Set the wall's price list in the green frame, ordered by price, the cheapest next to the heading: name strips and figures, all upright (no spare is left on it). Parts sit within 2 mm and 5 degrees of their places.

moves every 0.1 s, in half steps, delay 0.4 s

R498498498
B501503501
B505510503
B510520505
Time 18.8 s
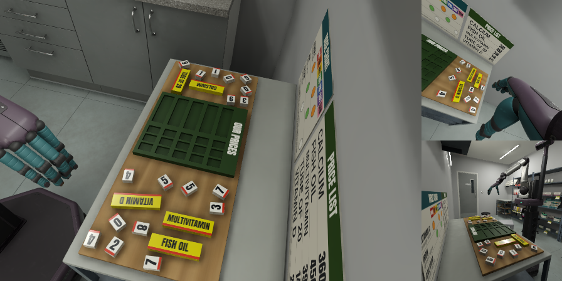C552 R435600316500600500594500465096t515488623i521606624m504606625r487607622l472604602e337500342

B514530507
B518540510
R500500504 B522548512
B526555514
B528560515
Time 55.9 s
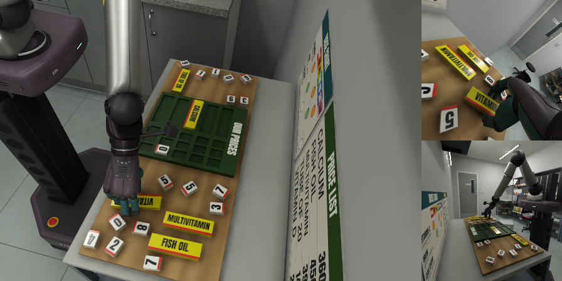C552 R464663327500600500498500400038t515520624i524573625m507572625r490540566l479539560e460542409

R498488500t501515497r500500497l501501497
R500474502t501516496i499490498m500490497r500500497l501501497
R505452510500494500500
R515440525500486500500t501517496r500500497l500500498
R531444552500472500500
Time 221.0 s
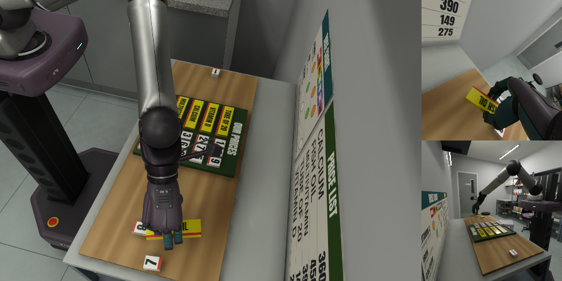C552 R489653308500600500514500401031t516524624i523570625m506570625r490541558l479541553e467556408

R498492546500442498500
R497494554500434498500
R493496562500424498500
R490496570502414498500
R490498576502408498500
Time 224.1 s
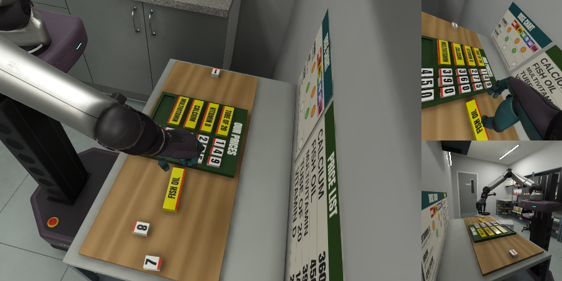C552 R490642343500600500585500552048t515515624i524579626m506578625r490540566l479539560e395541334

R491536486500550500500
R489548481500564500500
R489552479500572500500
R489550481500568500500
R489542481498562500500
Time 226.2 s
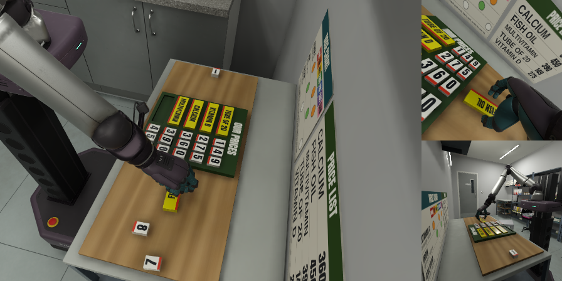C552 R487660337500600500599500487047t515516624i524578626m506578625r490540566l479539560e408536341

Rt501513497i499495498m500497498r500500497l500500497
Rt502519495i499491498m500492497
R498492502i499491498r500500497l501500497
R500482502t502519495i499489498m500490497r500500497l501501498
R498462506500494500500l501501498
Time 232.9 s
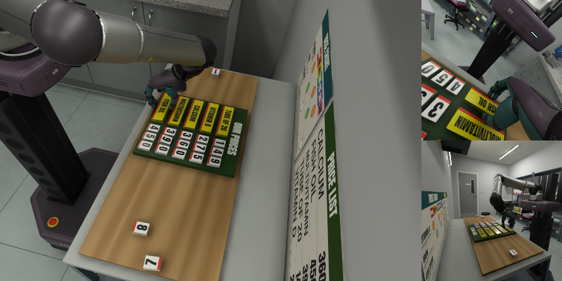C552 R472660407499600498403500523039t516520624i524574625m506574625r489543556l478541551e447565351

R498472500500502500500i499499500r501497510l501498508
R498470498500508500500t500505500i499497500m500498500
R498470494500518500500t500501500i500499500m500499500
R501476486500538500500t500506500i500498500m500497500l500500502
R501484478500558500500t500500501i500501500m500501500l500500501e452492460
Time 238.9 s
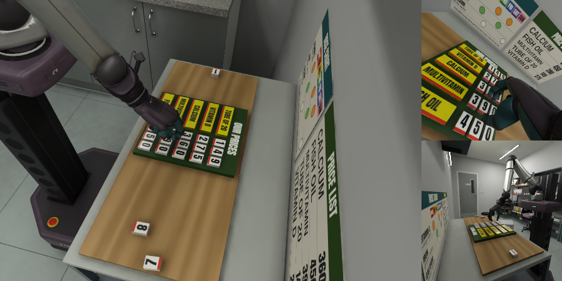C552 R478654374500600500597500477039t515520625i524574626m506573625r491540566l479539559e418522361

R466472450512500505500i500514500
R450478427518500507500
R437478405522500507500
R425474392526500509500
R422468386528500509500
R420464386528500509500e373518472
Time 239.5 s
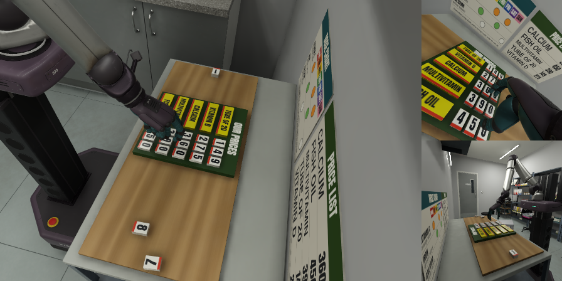C552 R476651371499600503598502478066t515507625i524588626m506587626r491540566l479539559e413519360

R422462386528500509500
R424462388528500509500
R429466398526500509500
R438470413522500507500
R453476436516500507500
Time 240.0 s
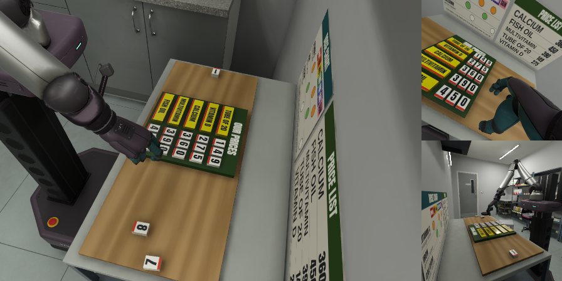C552 R462646351492598520597512479070t515504625i524589626m506589625r491540566l479539559e386522350

R468484456512500505500
R483492477
R493496490
hold
hold
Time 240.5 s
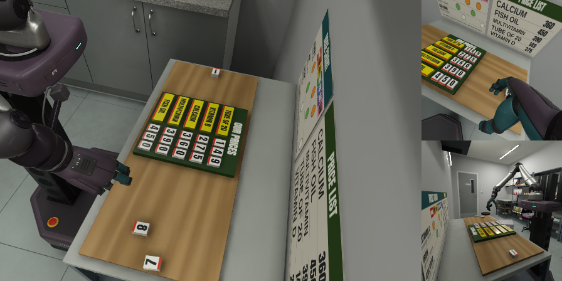C552 R448639331487593535596520482070t515504625i524589626m506589625r491540566l479539559e374525348

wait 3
R500498504
R502498504
hold
hold
R500500502
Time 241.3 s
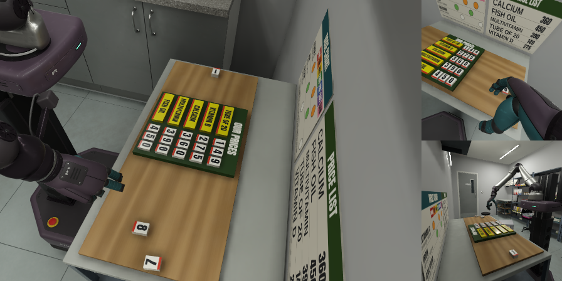C552 R446638328486591538596522482070t515504625i524589626m506589625r491540566l479539559e373526347

hold
hold
hold
hold
hold
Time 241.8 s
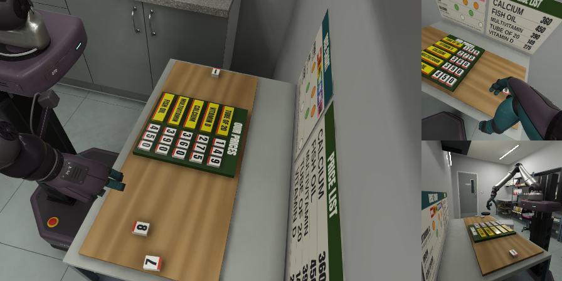C552 R447638328486591538596522482070t515504625i524589626m506589625r491540566l479539559e373525347

hold
hold
hold
hold
hold
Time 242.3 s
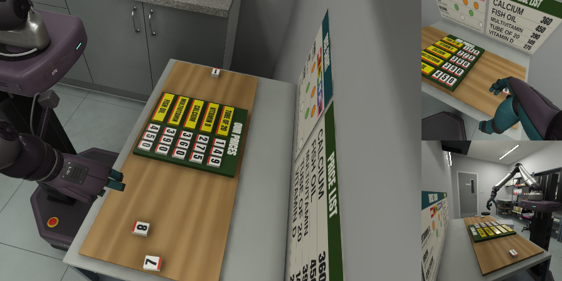C552 R447638328486591538596522482070t515504625i524589626m506589625r491540566l479539559e373526347

done
